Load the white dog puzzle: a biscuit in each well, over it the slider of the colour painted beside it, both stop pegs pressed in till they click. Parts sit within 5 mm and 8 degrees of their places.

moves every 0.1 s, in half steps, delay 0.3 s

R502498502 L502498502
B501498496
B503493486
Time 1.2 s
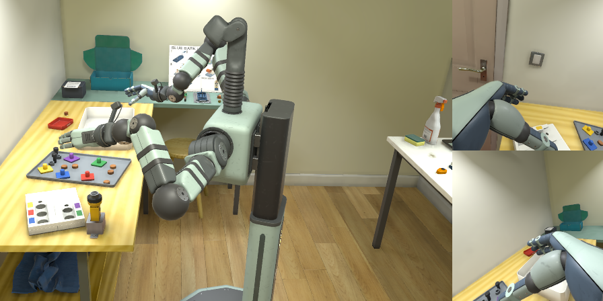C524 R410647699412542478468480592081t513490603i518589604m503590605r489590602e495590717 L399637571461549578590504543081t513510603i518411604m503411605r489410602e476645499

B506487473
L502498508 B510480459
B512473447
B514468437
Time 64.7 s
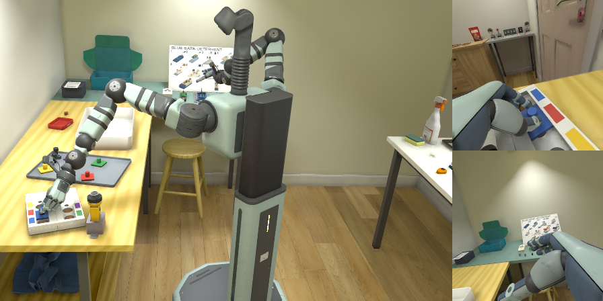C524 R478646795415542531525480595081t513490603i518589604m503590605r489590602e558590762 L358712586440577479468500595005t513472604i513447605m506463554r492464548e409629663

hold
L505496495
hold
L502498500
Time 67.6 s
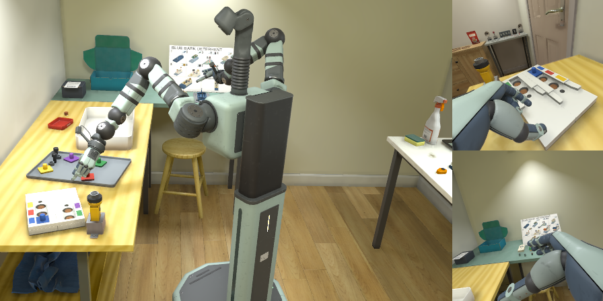C524 R478647795415542531525480595081t513490603i518589604m503590605r489590602e558590762 L373701634441580487478500598023t512485605i513436605m506463562r492466555e434613691

L518508593502506499500e509488498
L516510578e500496498
L511514556e495508503
L508518535e491514504
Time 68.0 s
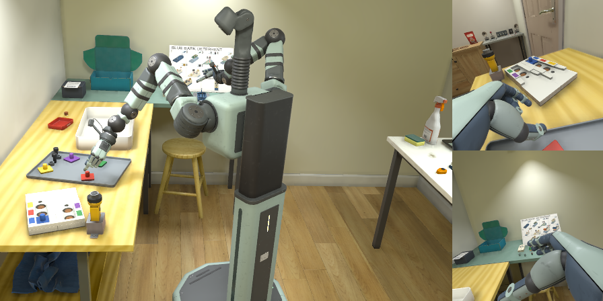C524 R478646795415542531525480595081t513490603i518589604m503590605r489590602e558590762 L378703659442581490483500599023t512485605i513436605m506463562r492466555e442610695

L504514516
hold
hold
hold
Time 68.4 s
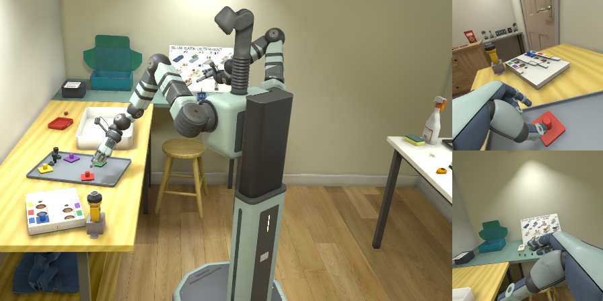C524 R478647795415542531525480595081t513490603i518589604m503590605r489590602e558590762 L380706668442581490483500599023t512485605i513436605m506463562r492466555e441611696

hold
hold
L499500496
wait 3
L489514495500502500500t500495500i500503500
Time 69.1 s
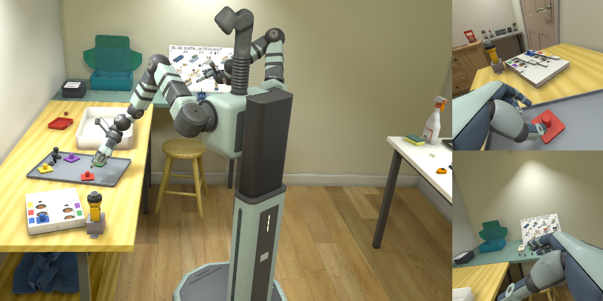C524 R478647795415542531525480595081t513490603i518589604m503590605r489590602e558590762 L380706668442581490483500599023t512485605i513436605m506463562r492466555e441611696

L477528492t500494500i500505500
L476538490t500494500
L481540493t500495500i500505500
L491532496t500495500i500505500
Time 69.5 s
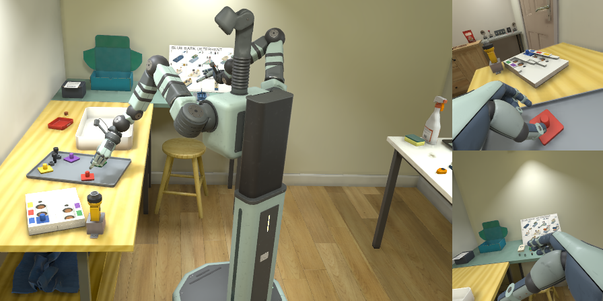C524 R479647795415542531525480595081t513490603i518589604m503590605r489590602e558590762 L378709667442581491484500599018t513482605i513439605m506463562r492466555e439614696

L499520498500500500500t500495500i500505500
L500510498t500495500i500505500
Lt500495500i500505500
Li500503500
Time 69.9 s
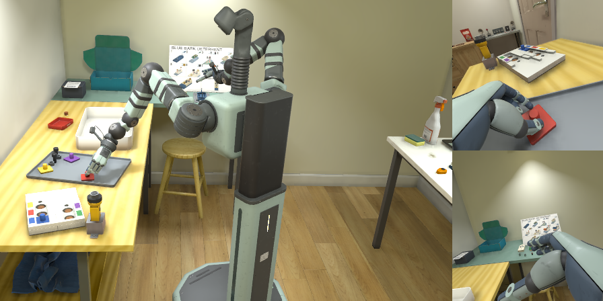C524 R478647795415542531525480595081t513490603i518589604m503590605r489590602e558590762 L375716666442581491484500599009t513476605i513444605m506463562r492466555e435621696

Lt500493498i501506498
Lt501487495i502512495m500500497r500500498
Lt502483493i503517493
Li503516494r500500497
L502494499t502483494m500500497
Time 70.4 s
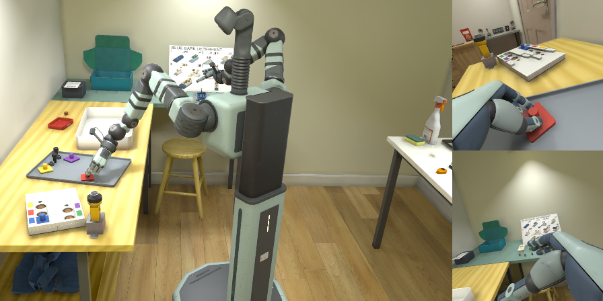C524 R478647795415542531525480595081t513490603i518589604m503590605r489590602e558590762 L375716666442581491484500599005t513473605i513447605m506463562r492466555e435621696

L502476499r500500498
L499452494m500500497r500500498
L487434476500498500500
L472430456m500500498r500500498
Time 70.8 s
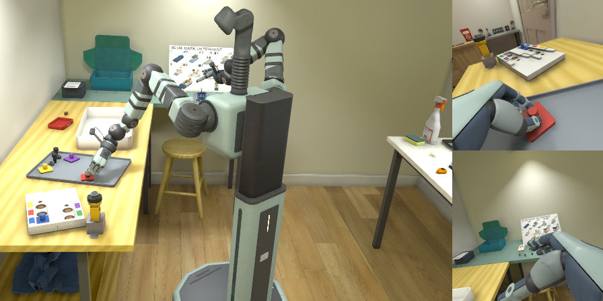C524 R478647795415542531525480595081t513490603i518589604m503590605r489590602e558590762 L375716666442581491484500599004t513472604i514448605m506463558r492466552e435619696

L455454433500496500500
L440482415500492500500m500500498r500499498
L435500406500492500500
L435502404500494500500
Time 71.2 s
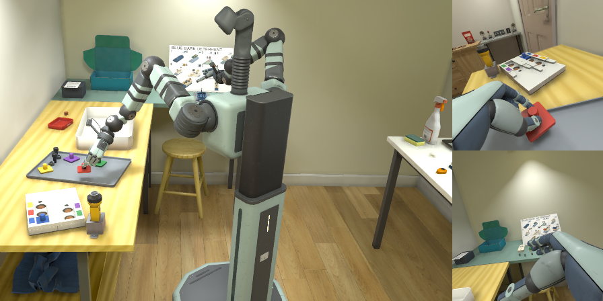C524 R479647795415542531525480595081t513490603i518589604m503590605r489590602e558590762 L371703660442581490483500599004t513472604i514448605m506463555r492466550e434611690

L437502404500494500500m500499499r500499499
L440502407500492500500e451534457
L446502417500494502500
L455506431500496502500
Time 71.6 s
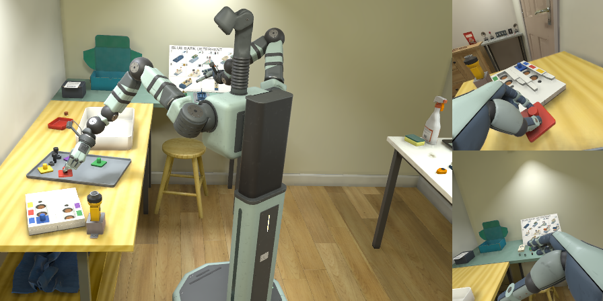C524 R478647795415542531525480595081t513490603i518589604m503590605r489590602e558590762 L357702641443581487478500597004t513472604i514448605m506463554r492465548e422614679

L469512451
L481514469
L493510486
hold
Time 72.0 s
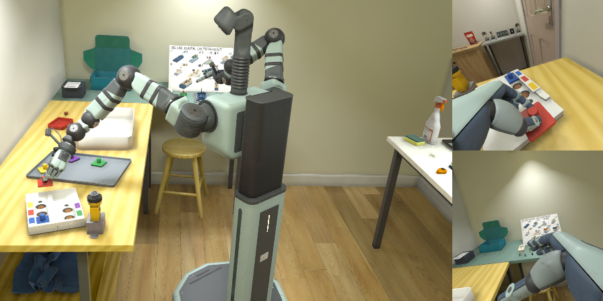C524 R478646795415542531525480595081t513490603i518589604m503590605r489590602e558590762 L345704624444581485473500596004t513472604i514448605m506462553r492465547e415621672

hold
hold
hold
hold
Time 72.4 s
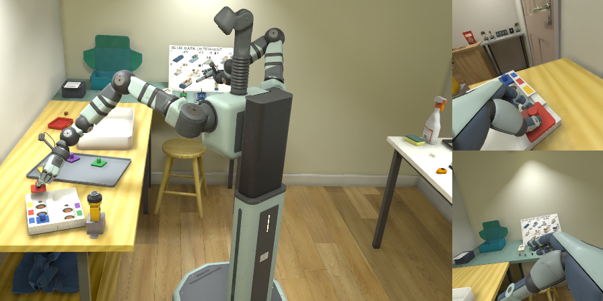C524 R478646795415542531525480595081t513490603i518589604m503590605r489590602e558590762 L343706621443581485474500596004t513472604i514448605m506462553r492465547e414622670

hold
L504498501
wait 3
L502514499504498501500
L501528496506498501500
L502528490506498501500
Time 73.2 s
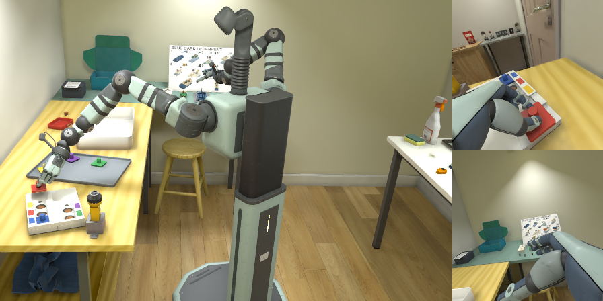C524 R478647795415542531525480595081t513490603i518589604m503590605r489590602e558590762 L344706622443581485474500596004t513472604i514448605m506462553r492465547e414622671

L506518485
L514510475
L519502465
L523498456
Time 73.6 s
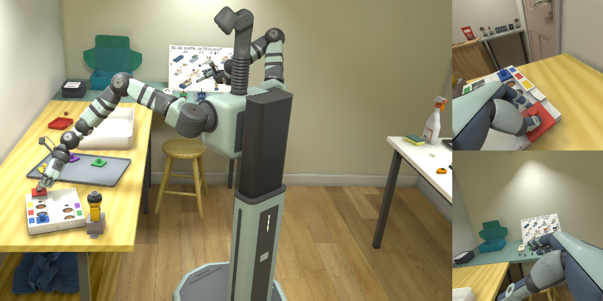C524 R478647795415542531525480595081t513490603i518589604m503590605r489590602e558590762 L344711621443581487472496596004t513472604i514448605m506462553r492465547e412625668

L525498448t503483494r499499499
L529498441
L533498434
L533498432
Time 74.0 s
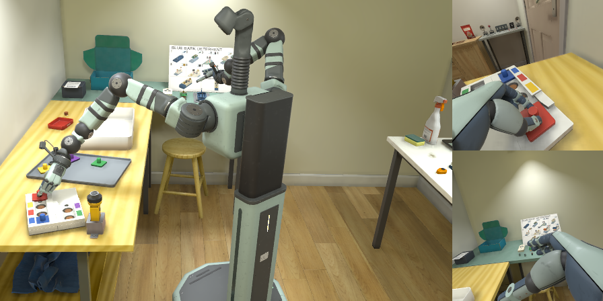C524 R478647795415542531525480595081t513490603i518589604m503590605r489590602e558590762 L347712613443581487472496596004t513472604i514448605m506462553r492464547e411623664

L533498432e495496472
L528498443
L524496454
L519496465
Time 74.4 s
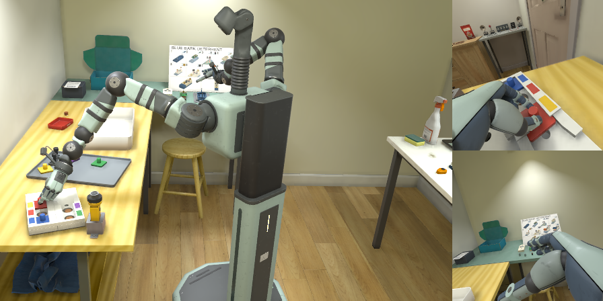C524 R478647795415542531525480595081t513490603i518589604m503590605r489590602e558590762 L352712601443581487472496596004t514472604i514448605m506462553r491464546e410621659

L512496476
L509496488
hold
hold
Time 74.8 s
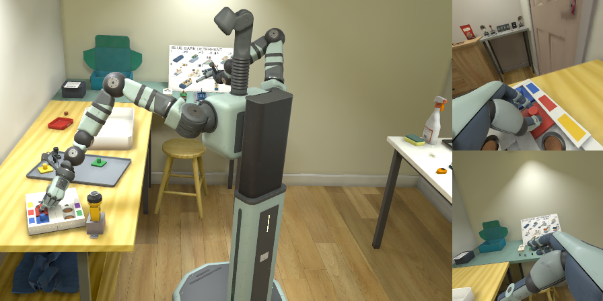C524 R478646795415542531525480595081t513490603i518589604m503590605r489590602e558590762 L357712590443581487473496596004t514472604i514448605m506462553r491464546e409620653

Lt502487496i501512496
Lt500496499i500504499
L502494499t500501500i500499500
hold
L502496500500500500500i500499500
Lt501500500i500499500
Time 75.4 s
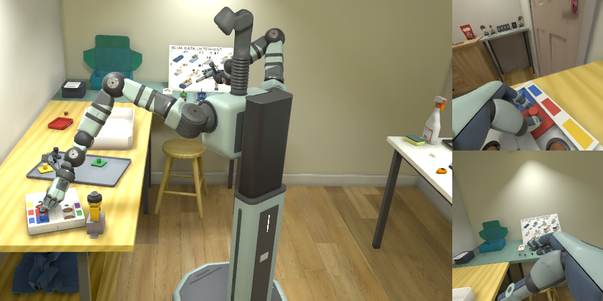C524 R478647795415542531525480595081t513490603i518589604m503590605r489590602e558590762 L357712589443581487472496596007t513474605i513447605m506462553r491464546e409620653

Lt500502500i500497500
L502492500t500508499i500493500m500501503r500501503
L501474502t500511499i500490500m500500505r501502505
L502454509500502500500t500509500r501502506
L494444533500510500500i499497500m499500505r500501505
